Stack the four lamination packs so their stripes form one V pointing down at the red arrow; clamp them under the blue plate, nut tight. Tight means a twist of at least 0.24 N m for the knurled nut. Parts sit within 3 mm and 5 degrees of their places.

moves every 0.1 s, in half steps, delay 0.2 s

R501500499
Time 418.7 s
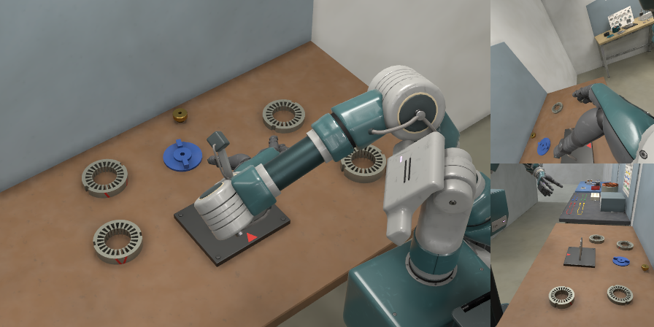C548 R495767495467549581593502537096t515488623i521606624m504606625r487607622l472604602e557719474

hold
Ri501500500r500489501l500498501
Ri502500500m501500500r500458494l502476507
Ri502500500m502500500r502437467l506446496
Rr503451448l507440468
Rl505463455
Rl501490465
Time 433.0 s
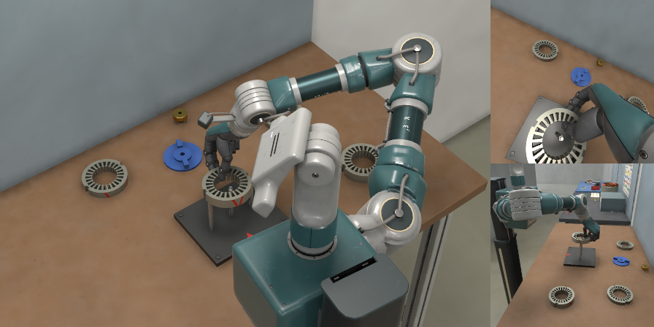C548 R480829541493594465450527582019t518529624i523562625m509563625r490543556l478542551e578763549

hold
hold
R500500497501492501500t504537482m502484493
R501504496504484504500
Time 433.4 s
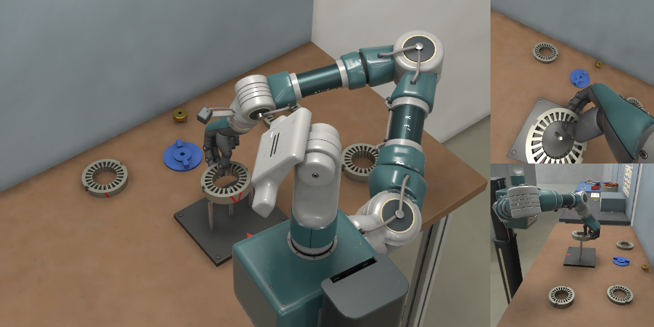C548 R480827542493594465450527582018t518530624i522563625m503562624r490543556l478542551e578762548

R503510497506478508500
R503510497506476508500
R503512497503482506500t502537482
R500510497
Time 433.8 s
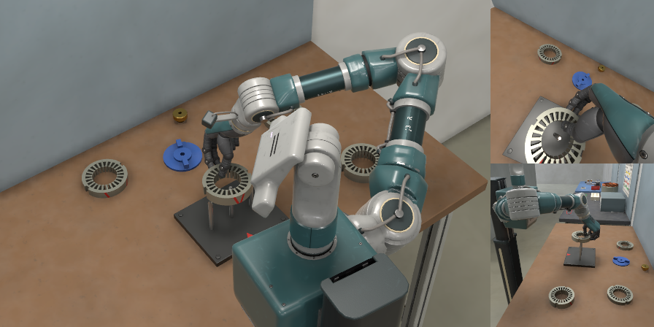C548 R480828542493594468441522578018t519530624i523563625m505562624r490543556l478542551e580764548

R498512496
R498510496
hold
R500498497t502537483i498483494m500483492
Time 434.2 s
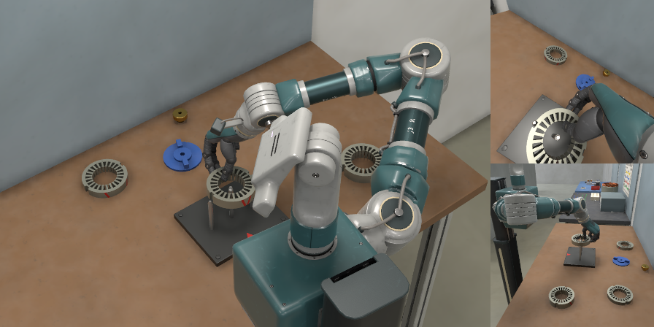C548 R481831542493595469435519573018t517530624i523563625m505562625r490543556l478542551e582767548

R500496497
hold
R500500497
R498514496500500497500
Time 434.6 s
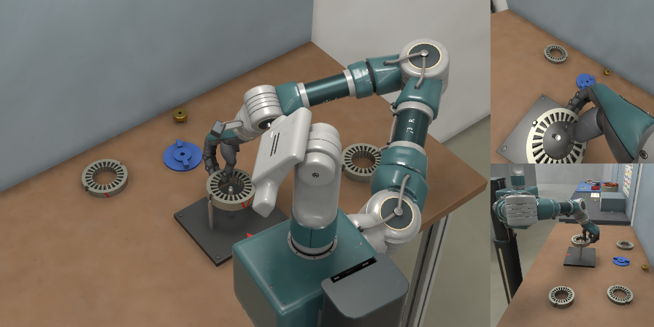C548 R481833542493595469435519574018t517530624i524563625m506563625r490543556l478542551e582768549

R498532496501500496500
R498546496503500494500e482510508
R498554496503500494500e480516509
R498556496504500496500e480520509
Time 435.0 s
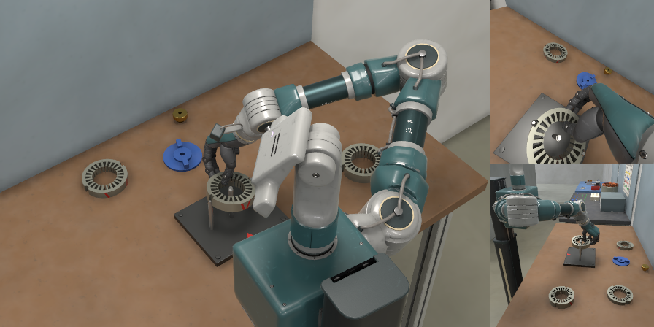C548 R481836542493595470435519574018t517530624i524563625m507562625r490543556l478542551e581769549

R498554496504502496500e482526510
R498548496503502494500e480522509
R498538496501502496500e483516506
R498520496e492508503
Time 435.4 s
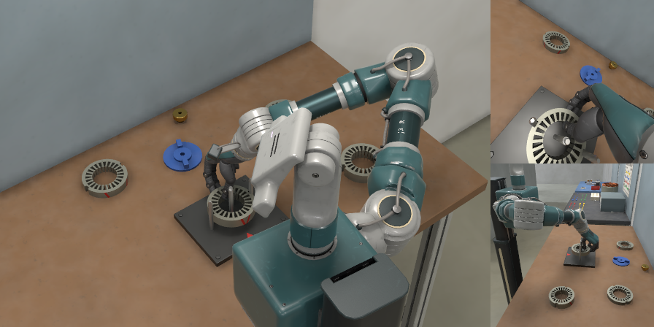C548 R481848542496596473437518575018t516530624i523563625m507563625r490543556l478542551e576773551

R500504497t502537482m498482491e497500500
hold
hold
R501502499501500499500t501529488i499487495m500487494
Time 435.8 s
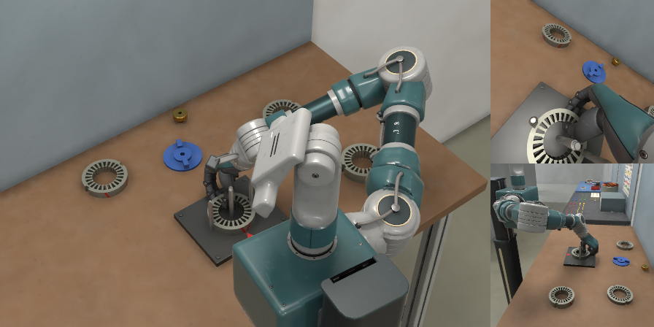C548 R480853542497597474438518576018t516530624i523562625m506563625r490543556l478542551e574775552

R500502500t500510497i500496499m501495498
Rt500499500i500501500m501501500
R499500499t500499500i499502500m500502500
Rt500499500i499502500m499503500
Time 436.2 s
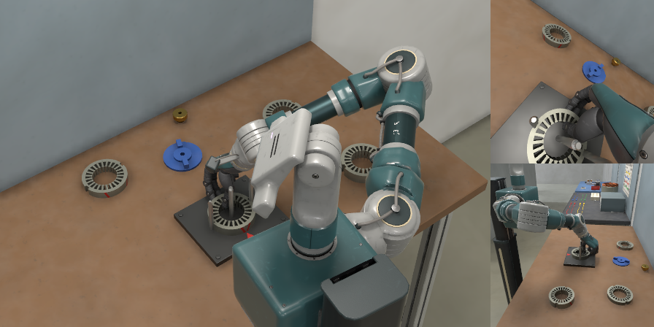C548 R480853542497597475438517576019t516529624i524563625m506562624r490543556l478542551e574775552

Rt500499499i500502500m500503500
Rt499495499i500505500m500505500r500499501l500499501
Rm501504501r500497503
Rt499498500r500498506l501498505
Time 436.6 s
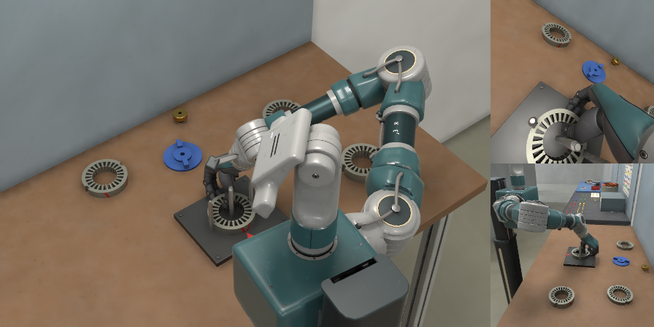C548 R480853542497597475438518576025t516526624i523565625m505565624r490543556l478542551e574775552

Rl501499503
R500488497t500501501m500501500r500500503l501499505
R500470497r500500502l500499504
R500446497t500501500r500500502l500499504
